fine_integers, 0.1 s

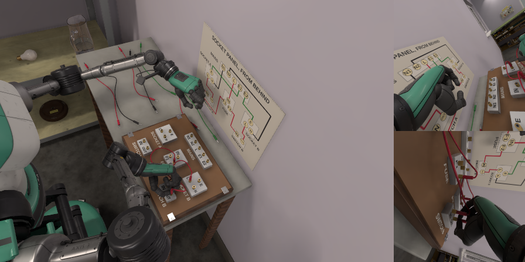R 484 -171 62, 10 -79 -61, 99 10 3, 0, tips 17 37 106, 19 55 108, 6 45 62, -10 43 56, -22 42 51. L 669 37 163, 24 -51 -82, -35 75 -57, 5, tips 18 -32 106, 18 -62 108, 6 -43 74, -10 -40 66, -21 -39 60. Base. Camera 313 -462 900, 35 46 -82, 87 -48 10
48383,-17122,6238,15842,17227,-7461,0,1656,3702,10591,1866,5480,10823,646,4463,6227,-984,4307,5632,-2214,4185,5128,66895,3684,16316,-6216,28136,-8739,534,1752,-3214,10616,1835,-6153,10769,641,-4344,7426,-988,-4035,6617,-2126,-3921,5963,0,0,0

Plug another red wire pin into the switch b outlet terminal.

48417,-17097,6425,15953,17379,-7383,129,1656,3391,10599,1817,5671,10828,643,4467,6221,-998,4280,5608,-2134,4142,5074,66990,3685,16284,-6220,28142,-8739,552,1756,-3205,10618,1769,-6168,10776,638,-4348,7418,-992,-4018,6581,-2078,-3920,5953,9,-5,-2
